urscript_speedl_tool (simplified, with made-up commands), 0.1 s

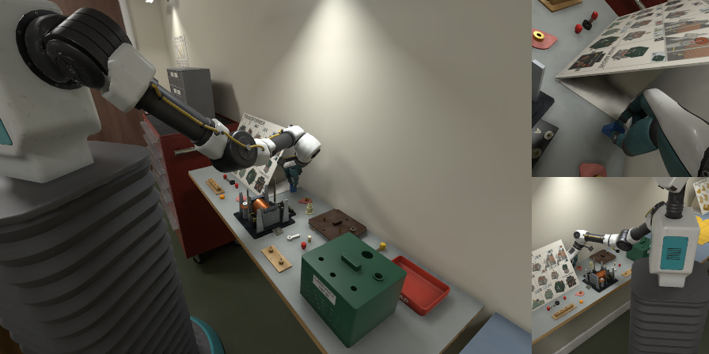R 99 482 898, 12 99 6, -45 0 89, 0, tips 15 37 124, 16 57 125, 7 44 65, -10 41 57, -21 40 52. Base. Camera 1333, -1 44 90, 100 3 0

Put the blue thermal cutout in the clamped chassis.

speedl(in_tool([-0.004, -0.002, -0.003, 0.00, 0.00, 0.00]), a=5)
rq_move(255)
set_thumb([0.000, 0.000, 0.000])
set_index([0.000, 0.000, 0.000])
set_middle([0.000, 0.000, 0.000])
set_ring([0.003, 0.013, -0.009])
set_little([-0.005, 0.012, -0.009])
set_base([0.000, 0.000, 0.00])
